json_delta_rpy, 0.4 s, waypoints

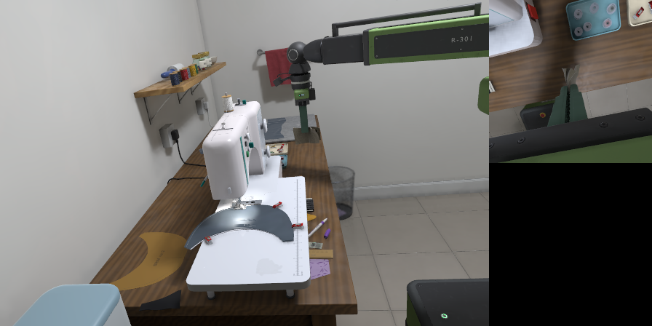R 607 -284 898, 0 1 -100, 0 -100 -1, 3. Camera 602 919 1253, 18 -92 -35, -98 -14 -15

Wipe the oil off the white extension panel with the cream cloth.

{"arm": {"position": {"x": -0.6, "y": -120.8, "z": -0.1}, "rotation": {"roll": -0.5, "pitch": 0.0, "yaw": 0.0}, "grip": 0.05}}
